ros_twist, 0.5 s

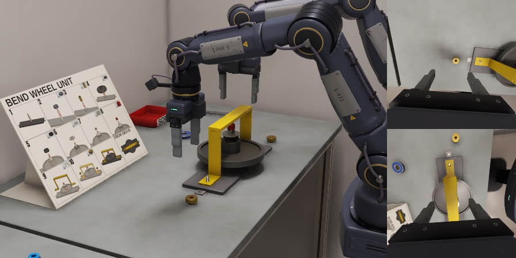R 517 -47 1058, 0 0 -100, -100 0 0, 84. L 511 283 1022, 0 0 -100, 1 -100 0, 80. Base. Camera -115 1463 1527, 43 -84 -33, -89 -46 -1

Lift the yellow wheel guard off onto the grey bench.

right_twist: {linear: {x: 0.000, y: 0.091, z: -0.076}, angular: {x: 0.00, y: 0.00, z: 0.00}}
right_gripper: {position: 0.070}
left_twist: {linear: {x: 0.000, y: 0.001, z: -0.001}, angular: {x: 0.00, y: 0.00, z: 0.00}}
left_gripper: {position: 0.080}
cmd_vel: {linear: {x: 0.000, y: 0.000}, angular: {z: 0.000}}
